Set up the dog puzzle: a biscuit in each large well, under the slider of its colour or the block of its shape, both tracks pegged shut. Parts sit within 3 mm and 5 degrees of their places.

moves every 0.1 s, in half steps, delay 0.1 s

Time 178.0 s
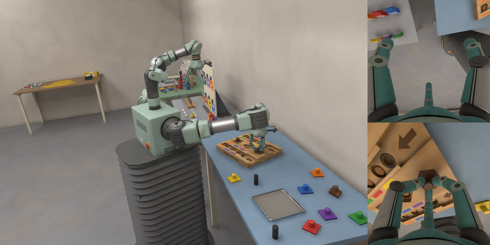C521 R591691595500600500435500424017t500483646i514508646m486508646e569617529 L517608711500600500547500412142t500582647i571459647m429459647e451571702

hold
R498498499t500509496i489493494m511494494
Rt500503498i496497498m504498498
Rt500499500i501500500m499500500
Rt500498500i502501500m498501500
Rt500497500i503501500m498501500
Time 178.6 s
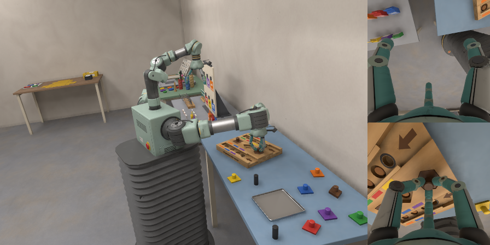C521 R591691595500600500435500424020t500482646i516509646m484509646e569617529 L517608711500600500547500412142t500582647i571459647m429459647e451571702

Rt500496500i503502500m497502500
Rt500494500i506504500m494503500
hold
Rm496502500
Rt500498500
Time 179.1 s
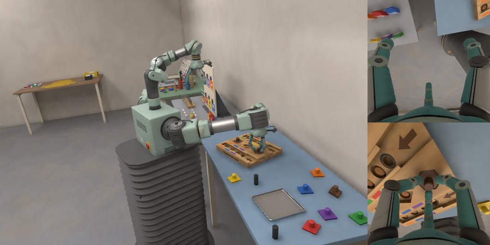C521 R591691595500600500435500424033t500475646i521512646m479512646e569617529 L517608711500600500547500412142t500582647i571459647m429459647e451571702

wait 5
R497498498
hold
hold
hold
R498462499
R498430499
R498432499
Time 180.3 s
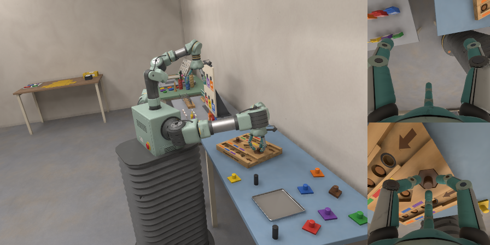C521 R591686595500600500435500424035t500474646i522513646m478513646e569614528 L518608711500600500547500412142t500582647i571459647m429459647e451571702

hold
hold
hold
hold
hold
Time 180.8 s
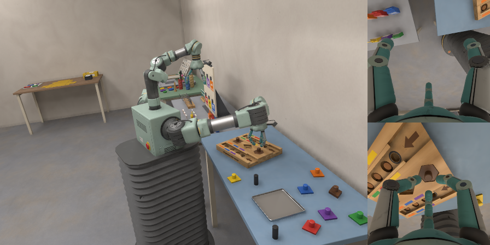C521 R591682595500600500435500424035t500474646i522513646m478513646e569611528 L517608711500600500547500412142t500582647i571459647m429459647e451571702

B499498504
B497490515
B494479530
B491468545
B488459557
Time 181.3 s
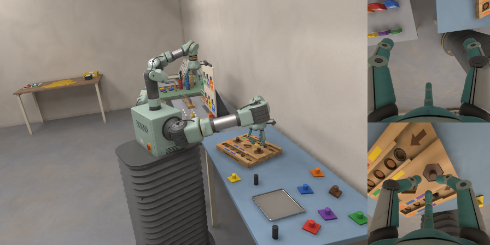C521 R591682599501600500442500419035t500474646i522513646m478513646e574611530 L508608710500600499554499416142t500582647i571459647m429459647e443571694

B487453566
B487451570
B487451571
B488453567
B489458560
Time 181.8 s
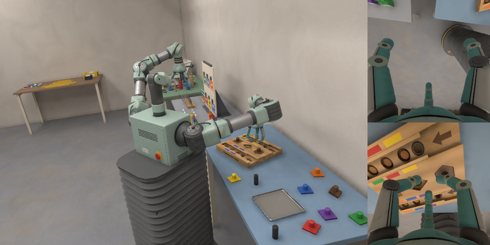C521 R590682608500600500462500407035t500474646i522513646m478513646e588611537 L484608696500600500572500431142t500582647i571459647m429459647e426571670

B491466549
B493476535
B496487519
hold
hold
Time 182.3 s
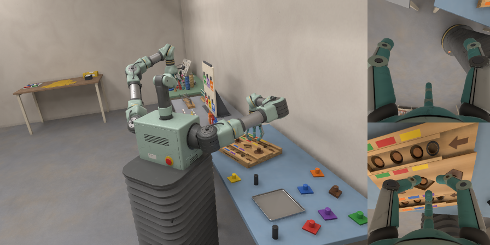C521 R589682614500600500475500403035t500474646i522513646m478513646e597611545 L473607686500600500581500441142t500582647i571459647m429459647e416571650

hold
hold
hold
hold
hold
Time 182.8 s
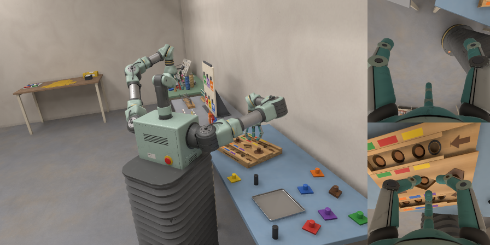C521 R589682614500600500475500403035t500474646i522513646m478513646e597611545 L472608687500600500581500441142t500582647i571459647m429459647e416571650

hold
hold
hold
hold
hold
R509498469500504500500t500495500i504503500m496503500
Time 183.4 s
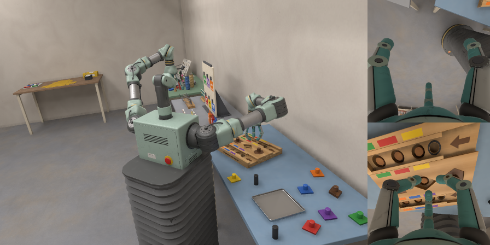C521 R589682614500600500475500403035t500474646i522513646m478513646e597611545 L472608688500600500581500441142t500582647i571459647m429459647e416571650

R523498439500508500500
R537498404500510500500
R545496385500510500500
R548496375500510500500
R549498373500510500500
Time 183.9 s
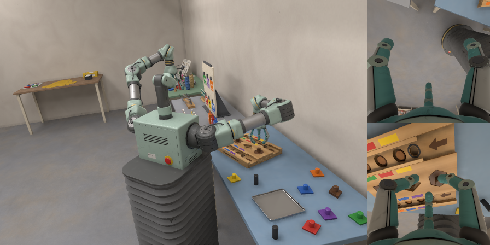C521 R596682597500600500469500405045t500469646i526515646m474515646e602612524 L472608687500600500581500441142t500582647i571459647m429459647e416571650

R548498375500510500500
R548498375500510500500
R547498376500510500500
R547498376498512499500
R545498375497512500500
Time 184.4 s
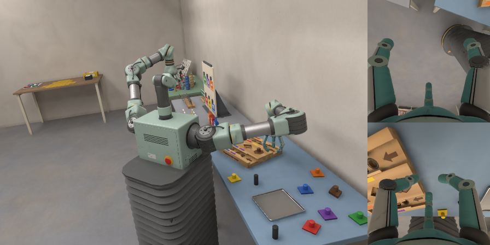C521 R607682569500600501461501408045t500469646i526516646m474515646e601616495 L472608687500600500581500441142t500582647i571459647m429459647e416571650

R548496375499510502500
R548498375500510500500
R548498375498510499500
R545498375498510499500
R547496376498510499500
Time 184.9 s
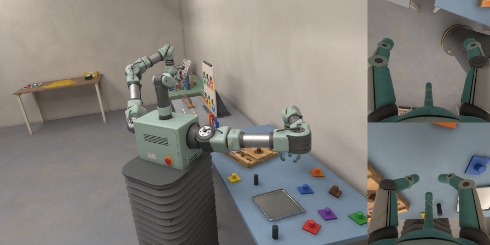C521 R619682540500600501454501411045t500469646i526516646m474515646e592626472 L472608687500600500581500441142t500582647i571459647m429459647e416571650

R547496376500510500500
R547496376498510499500
R547498376497512500500e465538457
R547498376497512500500
R545496378500510500500
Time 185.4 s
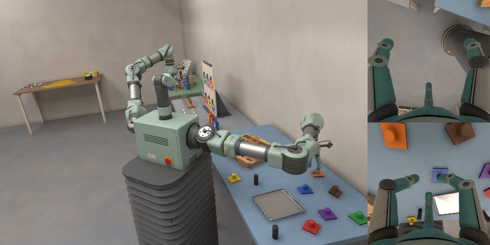C521 R630682512500600500446500416045t500469646i526516646m474515646e583635458 L472608687500600500581500441142t500582647i571459647m429459647e416571650

R545496375498510499500
R545496375498510499500
R547498376498510499500
R547498376498510499500
R547500376498510499500
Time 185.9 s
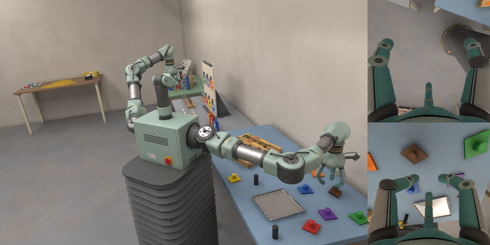C521 R640682486500600501440500420045t500469646i526516646m474515646e579636453 L472608687500600500581500441142t500582647i571459647m429459647e416571650

R545508378498510499500
R543520384498510499500
R533536409498510499500
R523546439498510499500
R511534470
